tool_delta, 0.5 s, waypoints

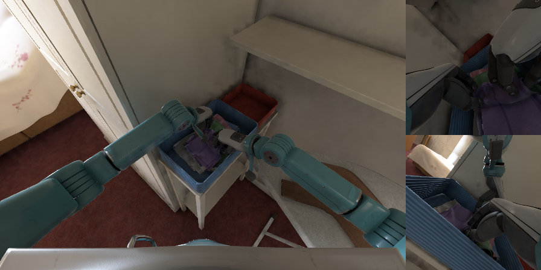R 60 553 339, -26 94 23, -71 -34 62, 9, tips 15 36 124, 21 60 125, 4 60 125. L 8 545 418, 7 99 8, -49 10 -87, 24, tips 15 -27 124, 21 -66 126, 4 -66 125. Base. Head 0 54. Camera 1443, 0 81 58, 100 0 0

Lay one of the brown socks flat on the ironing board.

R505444381505495513505t500496500i500502500m500502500 L497594432490498513499t500500500i500500500m500499500 B500500500
